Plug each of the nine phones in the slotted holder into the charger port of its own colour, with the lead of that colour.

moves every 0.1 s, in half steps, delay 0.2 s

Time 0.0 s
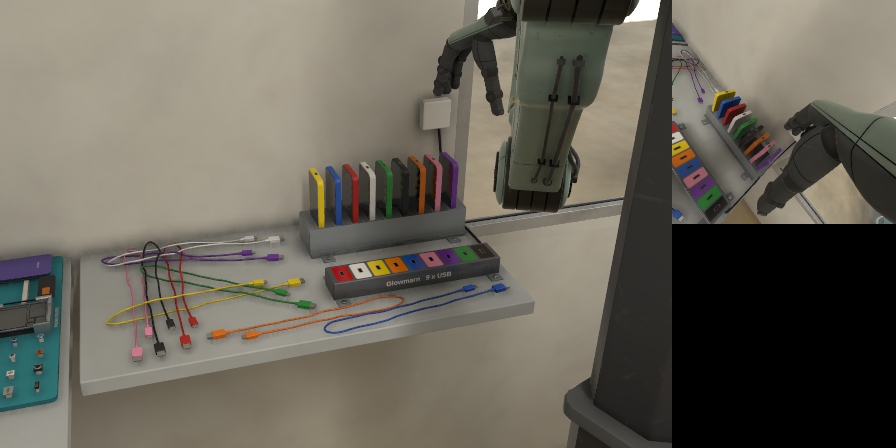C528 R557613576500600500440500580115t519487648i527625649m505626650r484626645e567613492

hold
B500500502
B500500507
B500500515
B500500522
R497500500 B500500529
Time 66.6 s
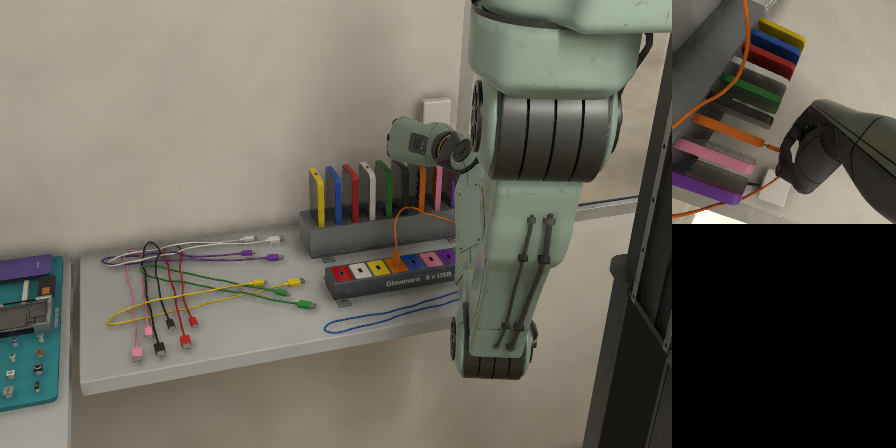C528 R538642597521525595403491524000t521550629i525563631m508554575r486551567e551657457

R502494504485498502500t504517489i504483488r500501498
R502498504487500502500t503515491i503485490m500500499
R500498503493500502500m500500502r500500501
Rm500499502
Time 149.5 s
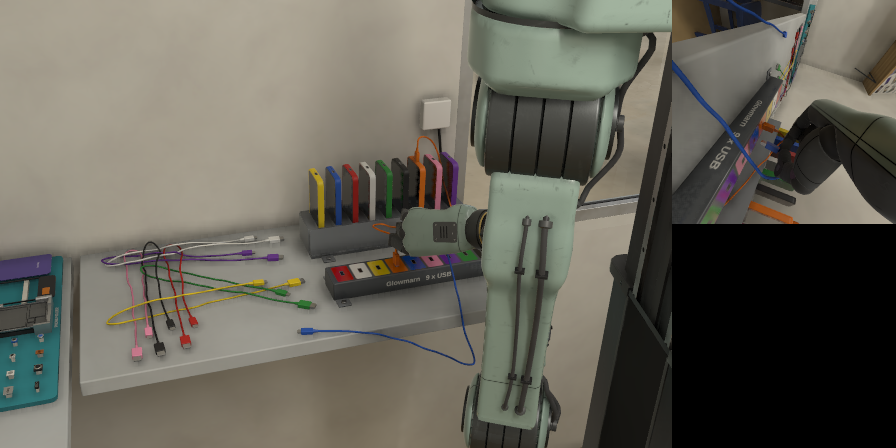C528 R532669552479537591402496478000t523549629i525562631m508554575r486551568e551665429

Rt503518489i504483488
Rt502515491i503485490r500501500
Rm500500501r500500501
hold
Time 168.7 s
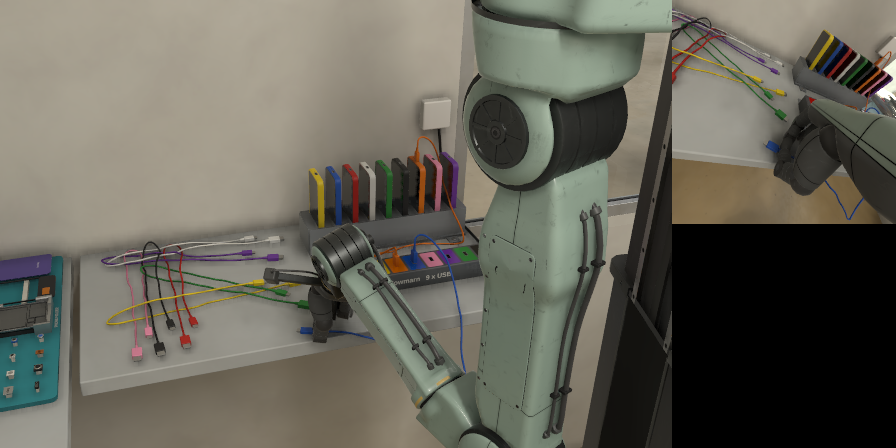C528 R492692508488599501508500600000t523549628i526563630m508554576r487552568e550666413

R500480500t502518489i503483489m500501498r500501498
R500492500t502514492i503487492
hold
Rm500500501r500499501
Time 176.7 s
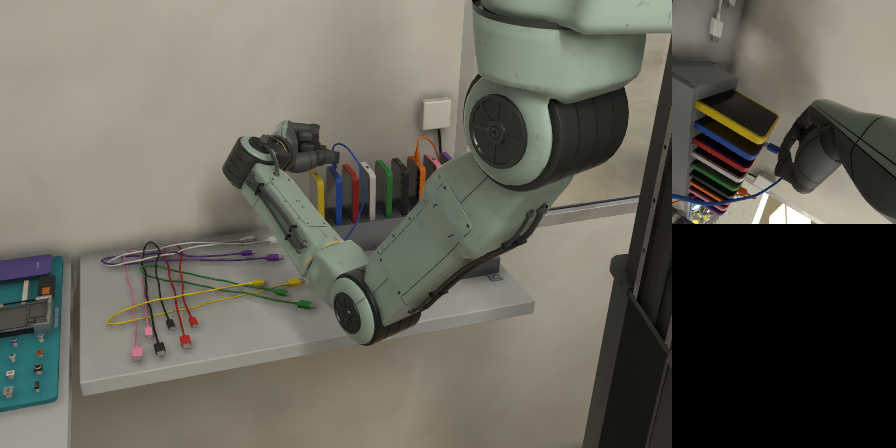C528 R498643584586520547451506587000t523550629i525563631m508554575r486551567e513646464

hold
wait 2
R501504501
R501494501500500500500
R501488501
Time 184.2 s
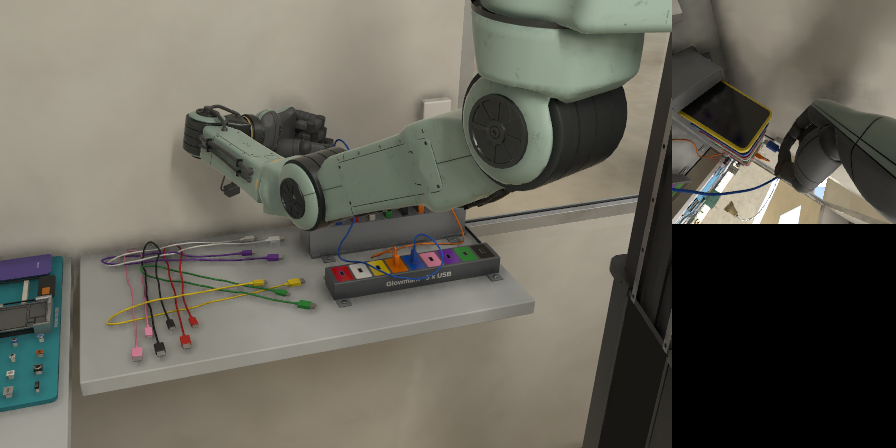C528 R498640583598520497502509600000t523550630i525563631m508555575r486552567e495615486

Rt505527479i506474478
Rt504524483i505477482m500500498r500500499
Rt503520486i504480485m500501497r500501498
Rt502516490i503484489
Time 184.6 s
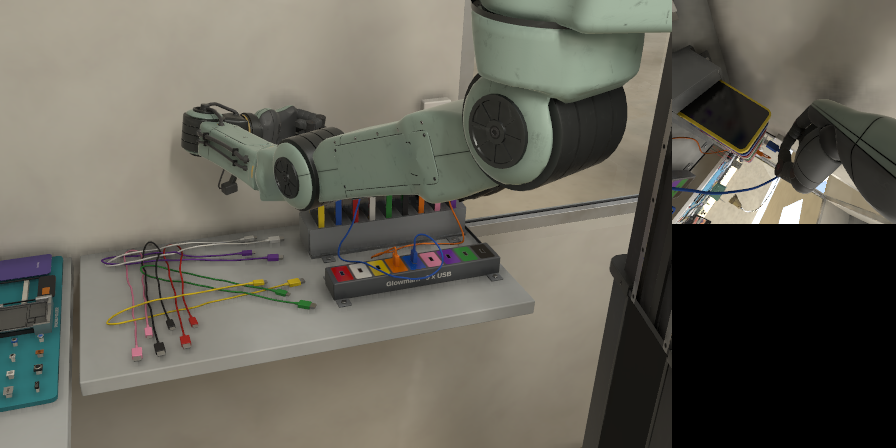C528 R498640583598519494505508600000t523550629i525563631m508555575r486552567e493609489

Rt502515491i503485490m499500500r499500500
Rt502515490m500499502r500500501
hold
Rr500499501
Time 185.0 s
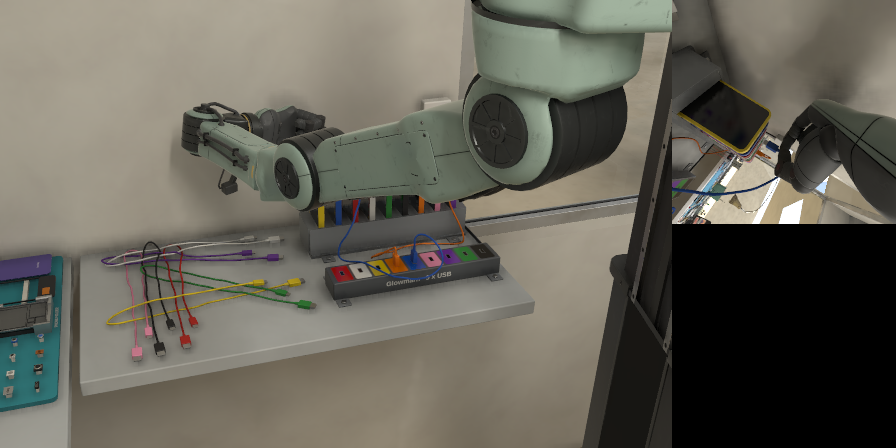C528 R498640583598520494505508600000t523549630i525563632m508555573r486553566e493609489

R500500500500498500500m500500501
R500502500500492500500
R500502500500484500500
R500500497500482500500t503517489i504484489
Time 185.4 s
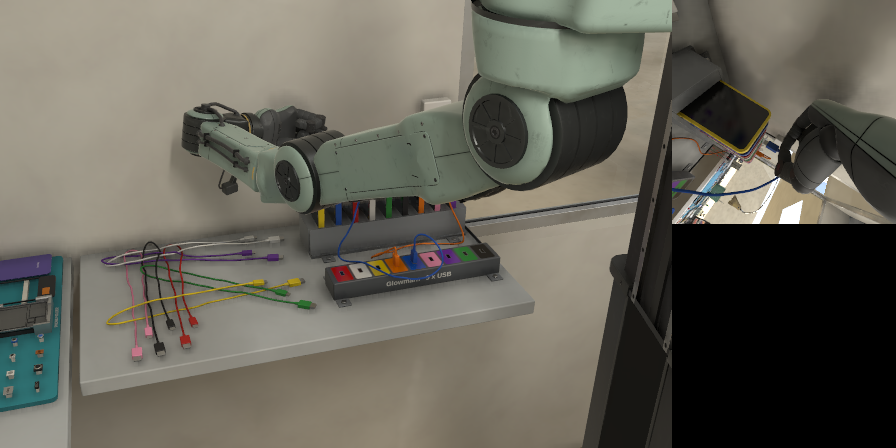C528 R498640584598520495503509600000t522549630i525563632m508554575r486552567e493610489

R501500496500478500500
R501504499501472499500
R501504499501470499500
R501502499501470499500t503520487i504481486
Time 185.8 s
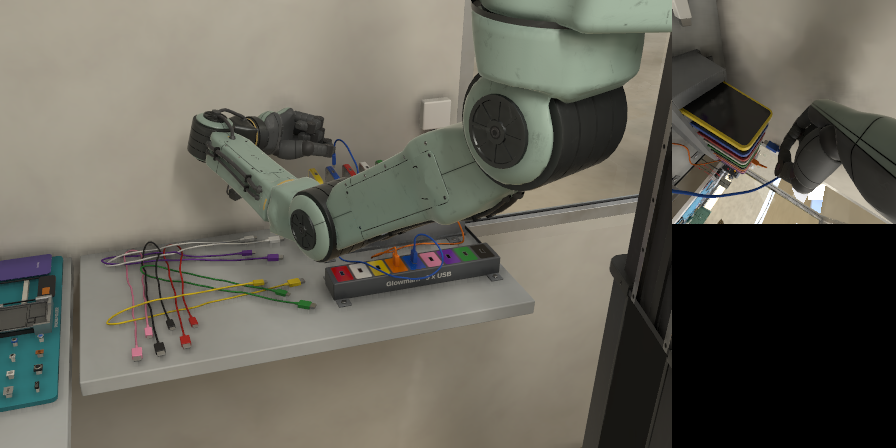C528 R498641584597520511487509599000t522549630i525563632m508554575r486552567e498624481

R503504497501468499500t503517489i504484489
R501504496500466500500t503518488i504482487
R501504496500474500500t503521486i504480485
R503506497501488499500t503518488i504482487
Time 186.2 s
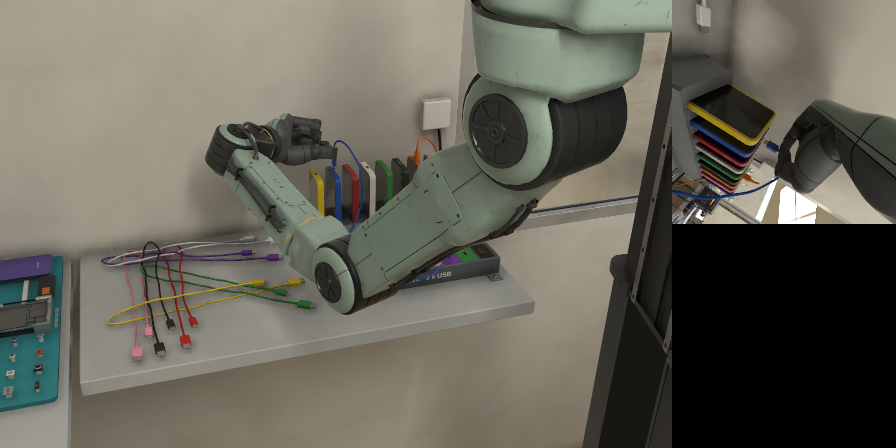C528 R498641585592520534463508593000t522549630i525563632m508554575r486552567e506639471

R500508500t502515490i503485490
R499508501
R499508501500500500500
R500510500t502517489i503484489
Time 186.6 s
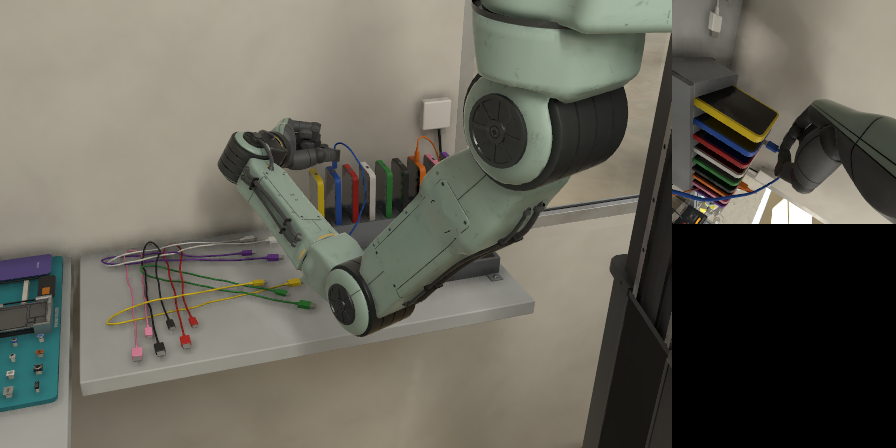C528 R498642585588519543455508589000t523549630i525563632m508554575r486552567e511644466

R501512499t503520487i504481486
Rt504523485i505479484
Rt504525482i505476481
Rt505528479i506474478
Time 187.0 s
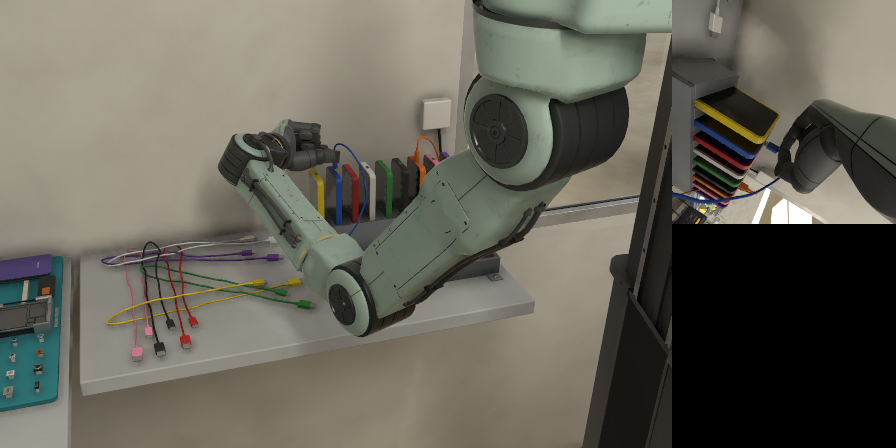C528 R498643584588519543455507589000t523549630i525563632m508554575r486552567e511644466

Rt506530477i507472476
hold
hold
hold
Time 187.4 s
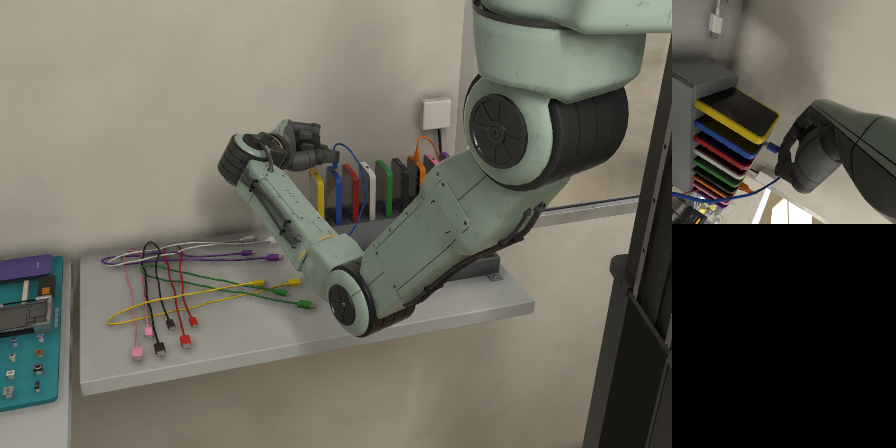C528 R498643584588519543455507589000t523550629i525563632m508554575r486552567e511644466

hold
hold
hold
hold
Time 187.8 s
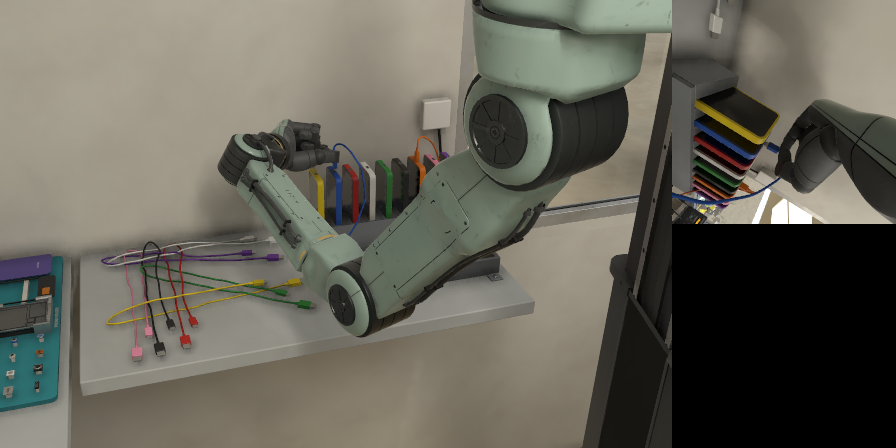C528 R498643584588519543455507589000t523550629i525563632m508554575r486552567e511644466

hold
hold
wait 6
R500512500
R500514500
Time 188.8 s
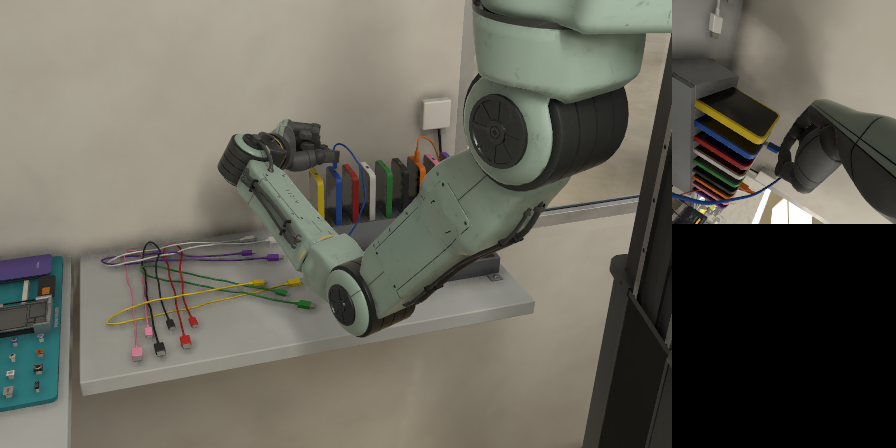C528 R498643584588519543455507589000t522550629i525563632m508554575r486552567e511644466

hold
hold
hold
hold
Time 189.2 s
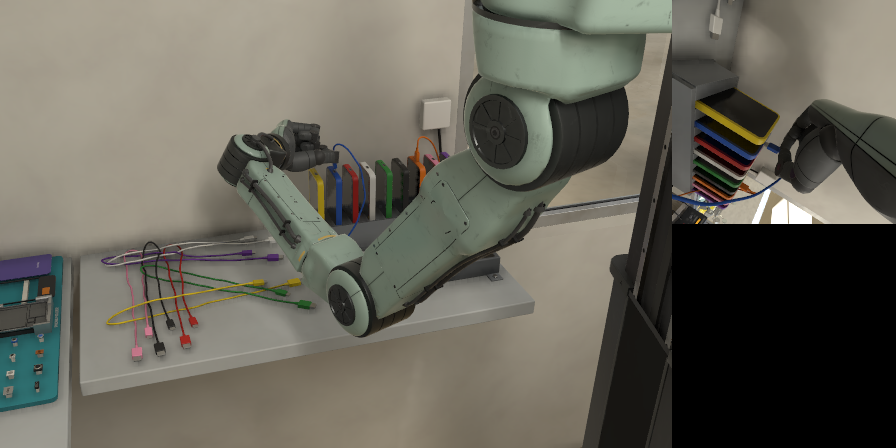C528 R498643584588519543455507589000t522550629i525563632m508554575r486552567e511644466

hold
hold
hold
hold
hold
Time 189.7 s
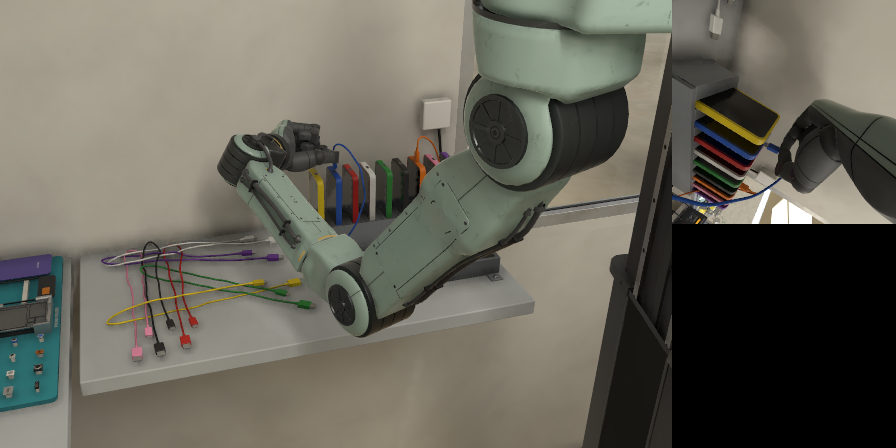C528 R498643584588519543455507589000t522550629i525563632m508554575r486552567e511644466

hold
hold
hold
R501502501
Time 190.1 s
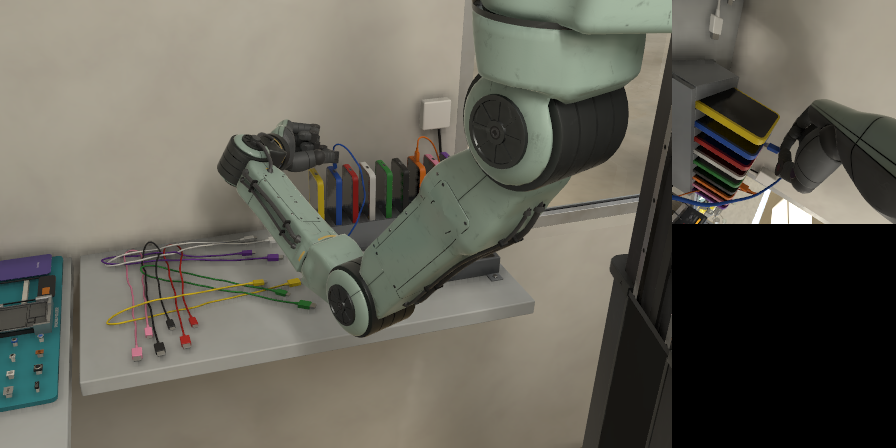C528 R498643584588519543455507589000t522550629i525563632m508554575r486552567e511644466

R500494500500500500500
R500488500500502503500
R503484500498502506500t506528479i507473477
R507486501492504515500t505525482i506476480m500500499r500501499
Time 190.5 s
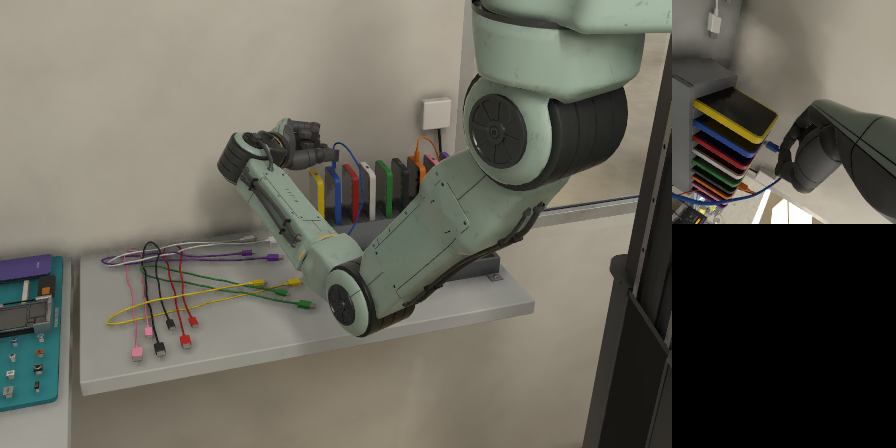C528 R498642584588520543455507589000t522550629i525563632m508554575r486552567e511644466

R509490502490506520500t504521485i505479484m500501497r500501498
R506492502491506519500t503517489i504482488
R506498502492504515500t502515491i503485490m500500499
R504500501495502509500m500499502r500500501
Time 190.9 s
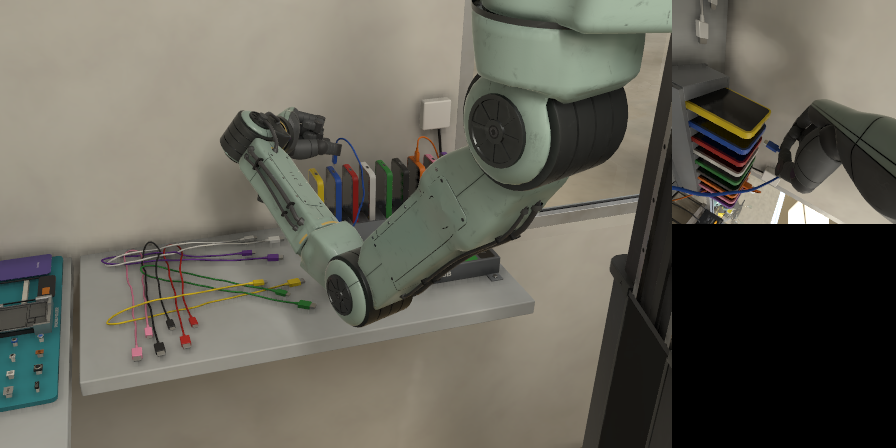C528 R499640585587532539457507590000t522550629i525563632m508555573r486552566e510642469

hold
R499498499i503484489
Rm500500501r500500501
hold
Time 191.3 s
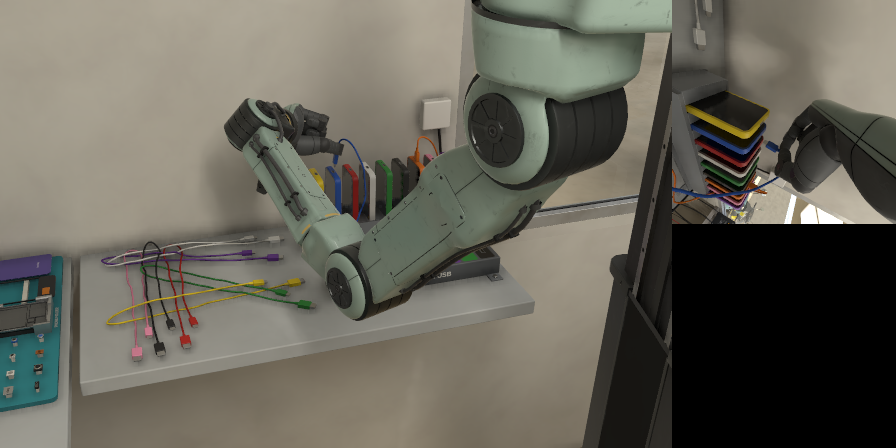C528 R500640585585538536458508590000t523550630i526563632m508554575r486552566e510641471

hold
hold
hold
hold
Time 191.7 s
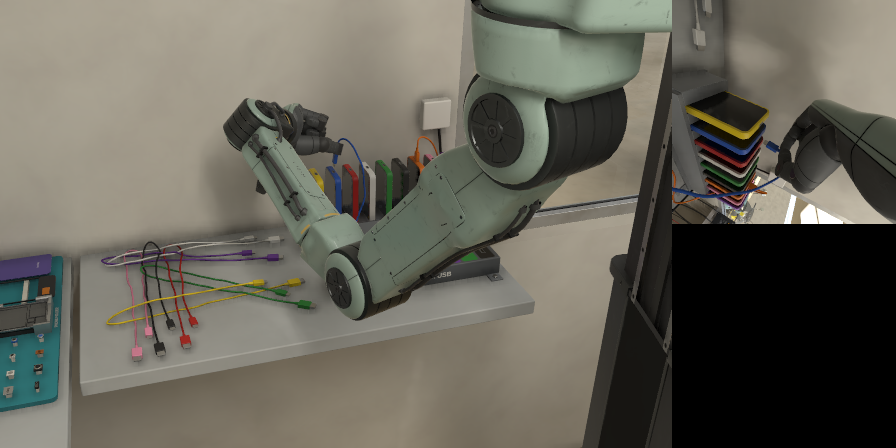C528 R499640585585538536458508590000t522550630i525563632m508554575r486552567e510641471

hold
R497502497502494491500
R494502495507488483500
R493504493509484481500t503517489i504483488
R494504495507484483500t502515490i503484489
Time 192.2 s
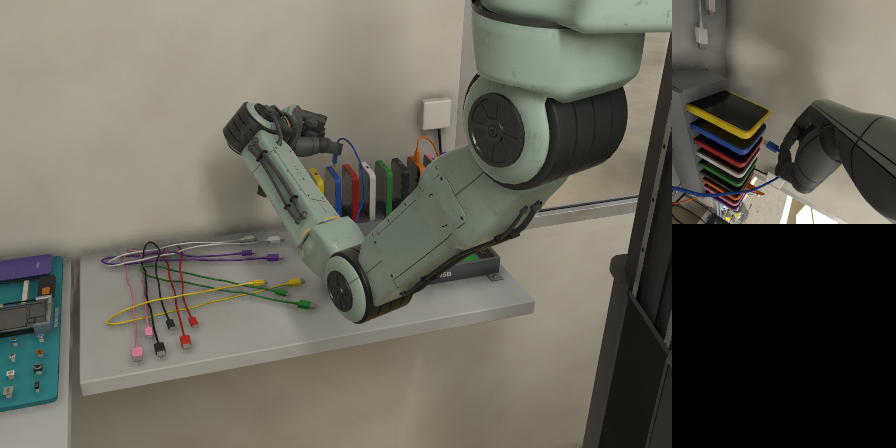C528 R499640585586533539456508589000t522550630i525563632m508554575r486552567e511642470

R497502497505492488500
R499500499502498494500
hold
hold
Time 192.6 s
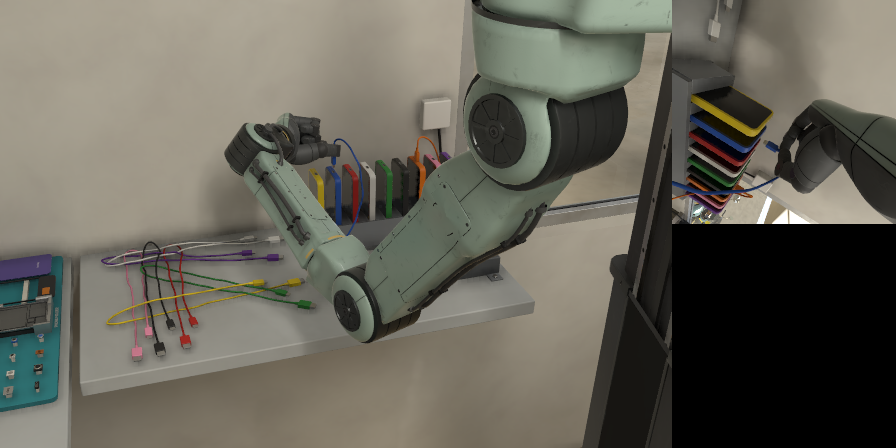C528 R498640584585522548449509586000t523550630i526563632m508554575r486552567e513646465

Rt502515490
hold
hold
hold
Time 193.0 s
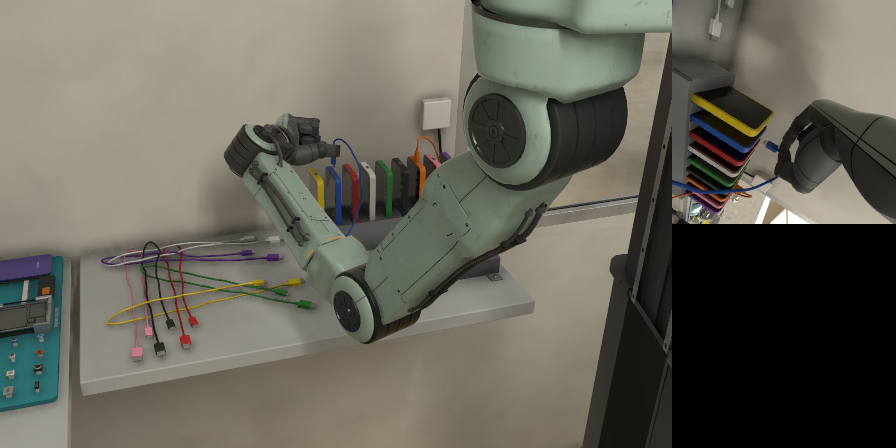C528 R498640584585521548449509586000t523550630i526563632m508554575r486552567e513646465

hold
hold
hold
hold
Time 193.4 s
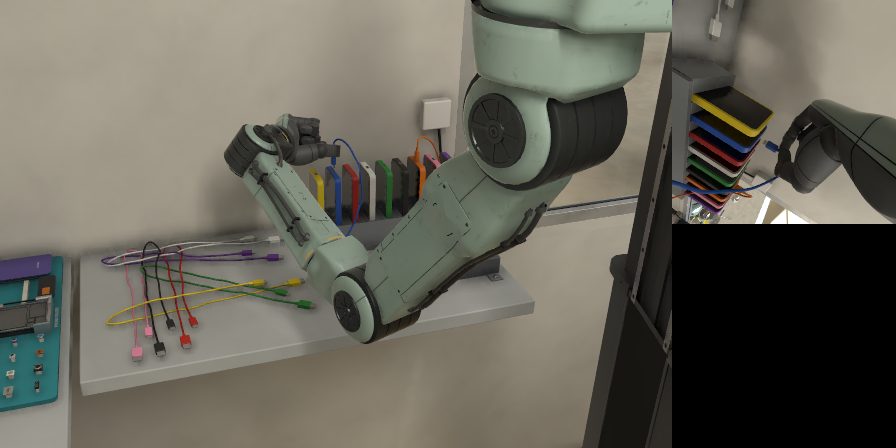C528 R498640584585522548449509586000t523550630i526563632m508554575r486552567e513646465

hold
hold
hold
hold
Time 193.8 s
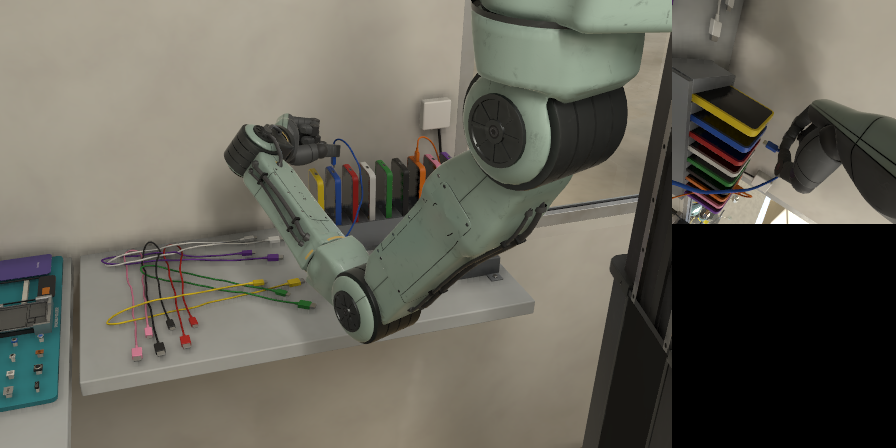C528 R498640584585522548449509586000t523550630i526563632m508554575r486552567e513646465

hold
hold
hold
hold
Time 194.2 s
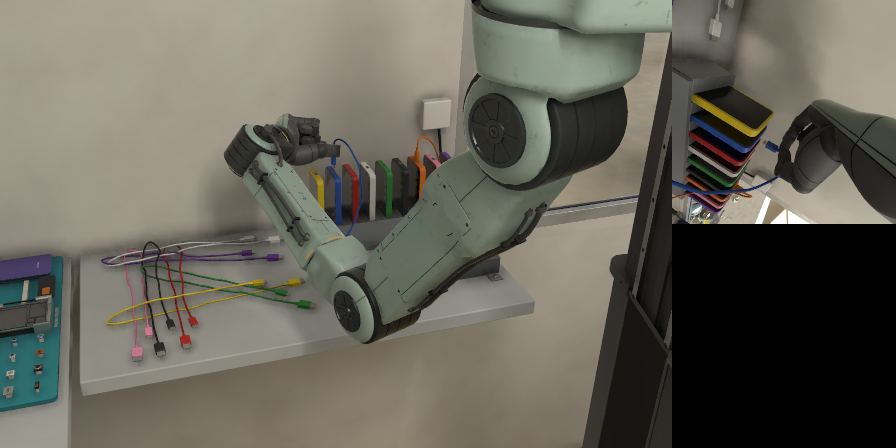C528 R498640584585522548449509586000t523550630i526563632m508554575r486552567e513646465

hold
hold
hold
hold
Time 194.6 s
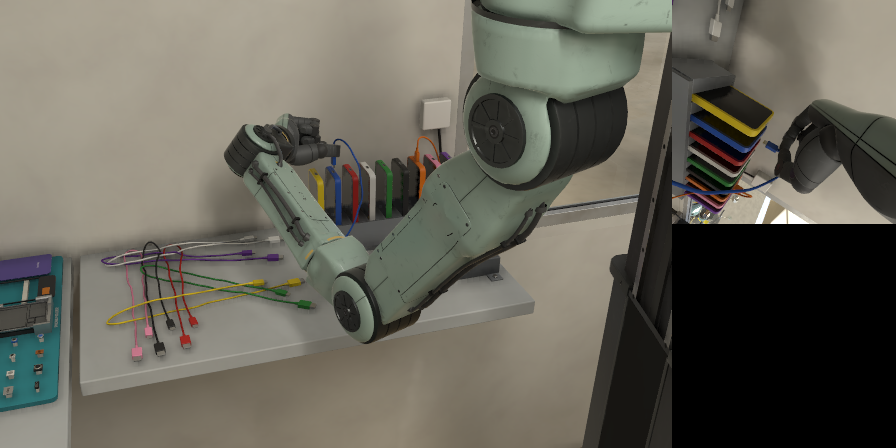C528 R498640584585522548449509586000t523550630i526563632m508554575r486552567e513646465

hold
hold
R500506500507504498500
R499510499515510498500
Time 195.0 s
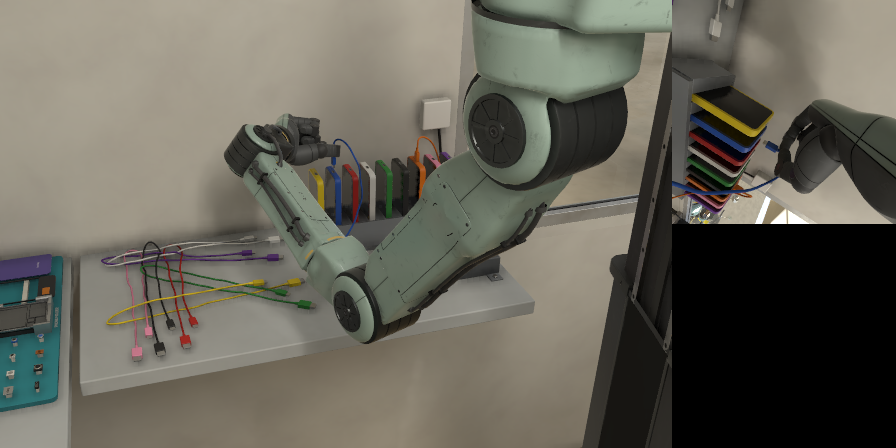C528 R498640584585522548449509586000t523550630i526563632m508554575r486552567e513646465

R497512497
R499510499t502518488i503482487
R503508500
R503508500t502515490i503485489
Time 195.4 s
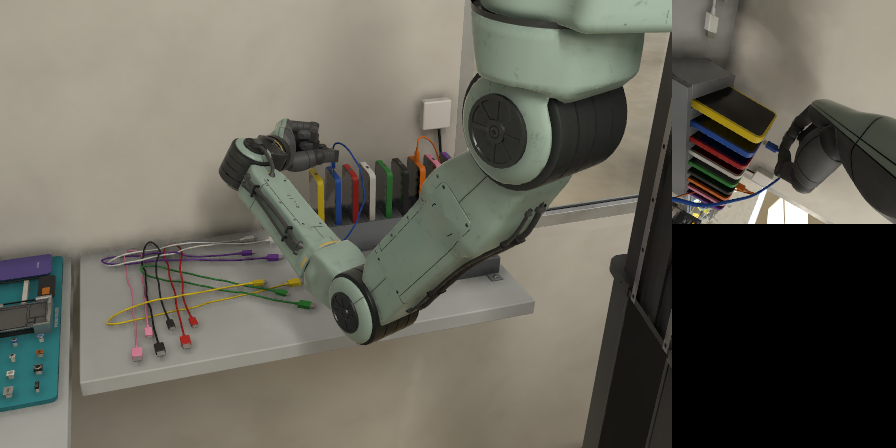C528 R497642584587517546453504588000t523550630i526563632m508554575r486552567e512646464

R500510500t503518488i504482487
R500510500t504521485i505479484
R500510500t505524483i506477482
Rt505526481i506475479
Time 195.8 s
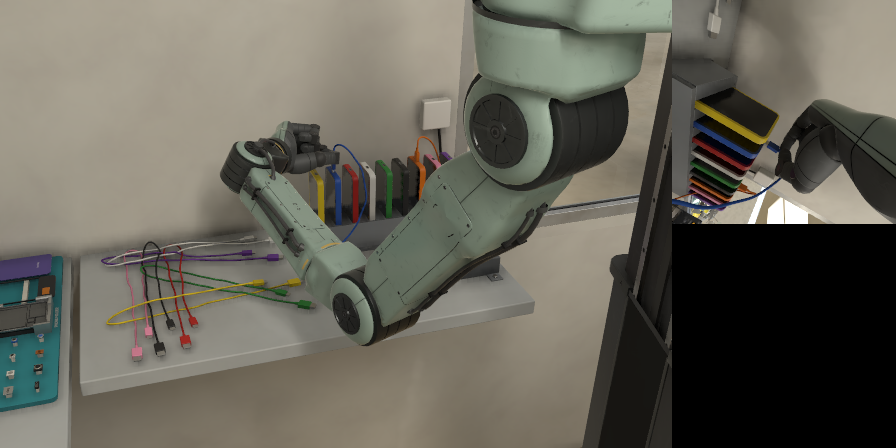C528 R498643584587517546453503588000t522550630i525563632m508554575r486552567e512646464

Rt506529478i507473476
Rt506530477i507472475
hold
Ri507471475
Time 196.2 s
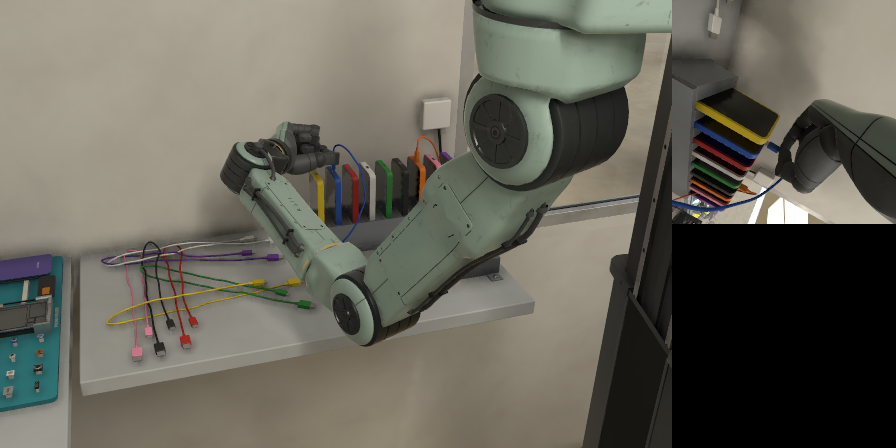C528 R498643584587517546453503588000t522550629i525563632m508554575r486552567e512646464

hold
hold
hold
hold
hold
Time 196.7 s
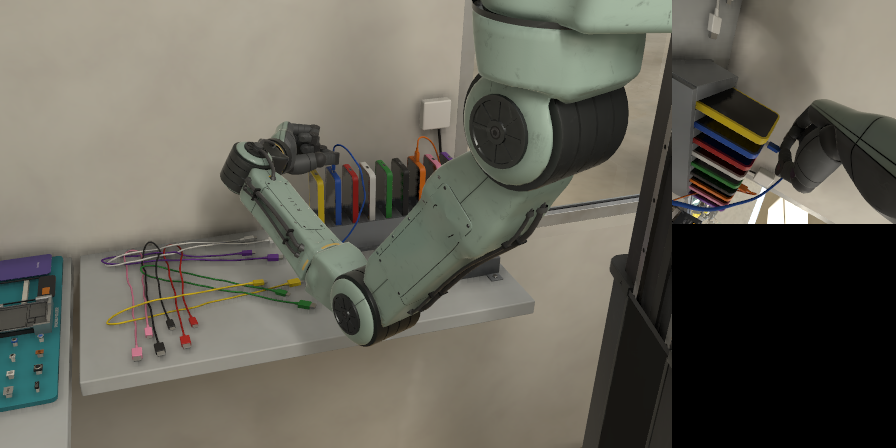C528 R498643584587517546453503588000t522550629i525563632m508554575r486552567e512646464

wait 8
R500512500
R500518500
R500522500
R500522500
hold
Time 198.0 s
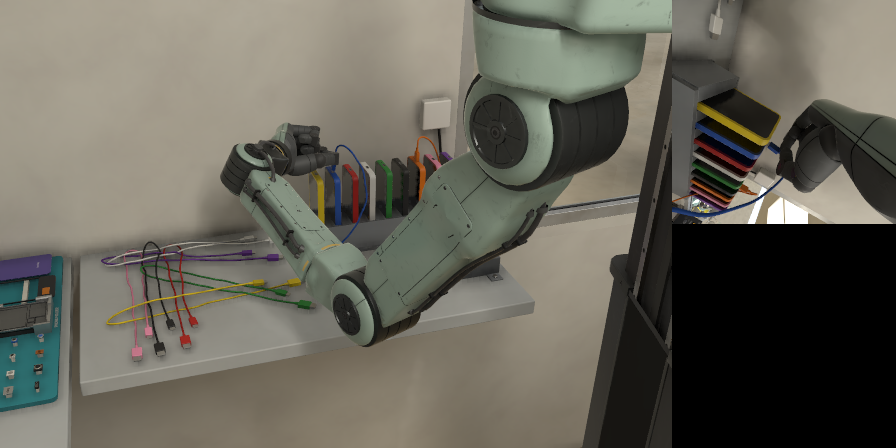C528 R498644584587517546453503588000t521552628i525563631m508554575r486552567e512646464

hold
Rt503508495i502491494m500499503r500499502
R499504504500500500500m500499505r500498504
Rt503510493i503489492m500499505r500498505
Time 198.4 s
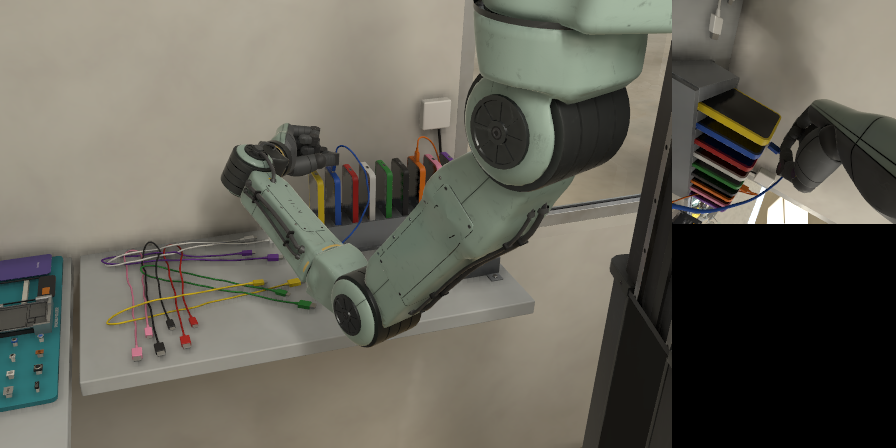C528 R498644584587517546453503588000t521552628i525563631m508554575r486552567e512646464

R499502501t505522484i505478483r500499503
Rt505524482i506477481m500500499r501500500
Rt506524482i507477481r500501498
Rt506526479i507474477m500501497r500501497
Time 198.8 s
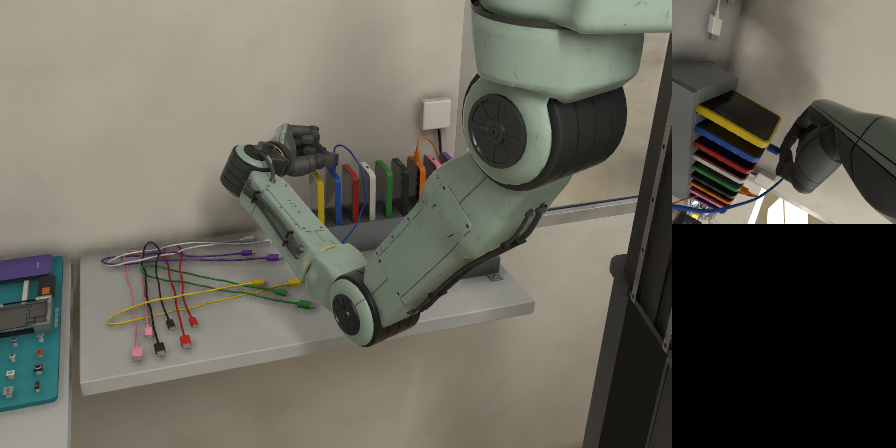C528 R497644584587517546453503588000t521551628i525563631m508553580r486550572e512647464

Ri507474478m500501497r500501497
Rt507527480
Ri507473478
Ri507474479
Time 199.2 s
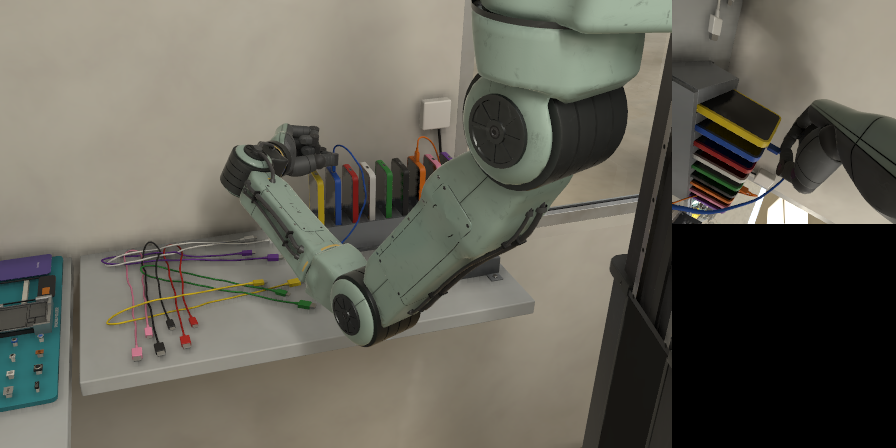C528 R498644584587517546453503588000t521551627i525563630m508554577r486551568e512646464

R500498500t505517488i505482487m500500502r500499503
Rt502501497i501498496m500498508r500497508
R500496500t501490501i499509500m500499507r500498507
Rt501489502i499510501m500499510r500499507
Rr500499506
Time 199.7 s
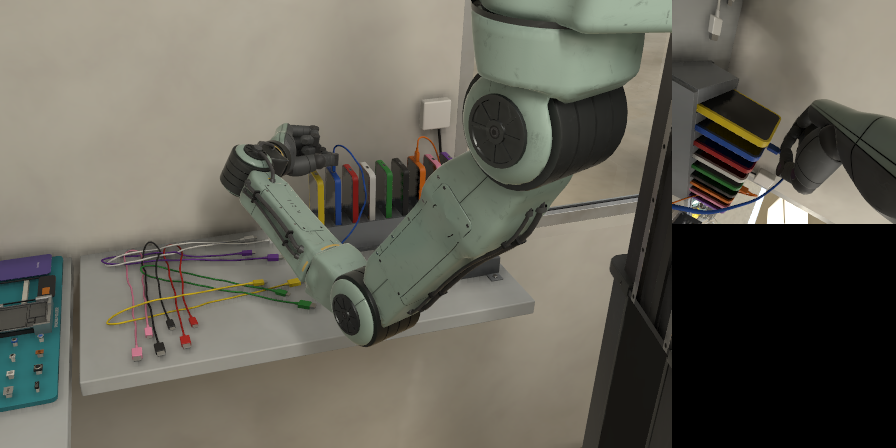C528 R498644584587517546453503588000t521550627i525563629m508553581r487549573e512646464

Rm500499504
R503500503t500499500m499500502
hold
R504500501
